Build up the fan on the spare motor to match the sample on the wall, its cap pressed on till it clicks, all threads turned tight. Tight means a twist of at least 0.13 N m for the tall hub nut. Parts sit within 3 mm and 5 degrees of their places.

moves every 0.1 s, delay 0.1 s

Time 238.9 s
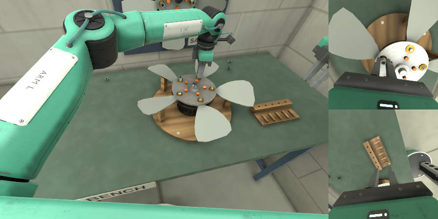C550 R621583351500600500497500400026e653543263 L536602385500600500477500403016e456539335 E503550

L499498498500561500500
L499498498500561500500
L499498498500560500500
L499498498500561500500
L499498498500560500500
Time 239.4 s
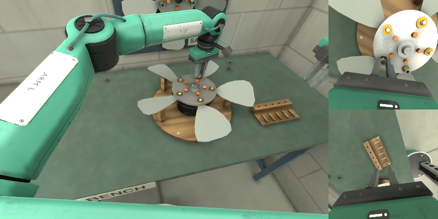C550 R621583351500600500497500400026e653543263 L536602385499600500403499475016e456542336 E503550

L499498498500561500500
L499498498500560500500
L499498498499561500500
L499498498499561500500
L499498498500561500500
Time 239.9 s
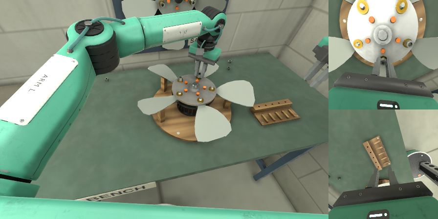C550 R621583351500600500497500400026e653543263 L536602385499600500433500575016e456544336 E503550

L499498498500561500500
L499498498499561500500
L499498498499561500500
L499498498500561500500
L499498498500561500500
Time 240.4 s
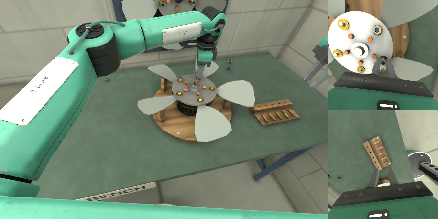C550 R621583351500600500497500400026e653543263 L536602385499600500536500593016e455546336 E503550

L499498498499561500500
L499498498499560500500
L499498498500561500500
L499498498500561500500
L499498498499561500500
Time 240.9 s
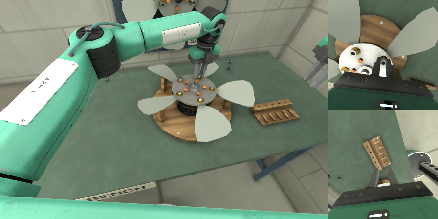C550 R621583351500600500497500400026e653543263 L536602385500600501599500511016e455547336 E503550

L499498498499556500500
L499498498500536500500
L499497498500514500500
hold
hold
